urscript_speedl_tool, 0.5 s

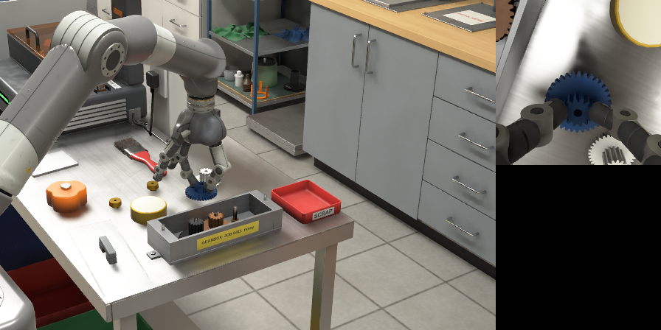R -85 853 1639, 0 100 -1, -84 0 54, 20, tips 0 -23 175, 30 98 175, 0 20 178, -30 107 171. Camera 919, 1 44 90, 100 -2 0

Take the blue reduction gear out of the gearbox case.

speedl(in_tool([-0.003, 0.009, 0.059, 0.00, -0.01, 0.02]), a=5)
rq_move(247)
set_thumb([0.000, 0.000, 0.000])
set_index([0.000, -0.003, 0.001])
set_middle([0.000, 0.000, 0.000])
set_ring([0.000, 0.000, 0.000])
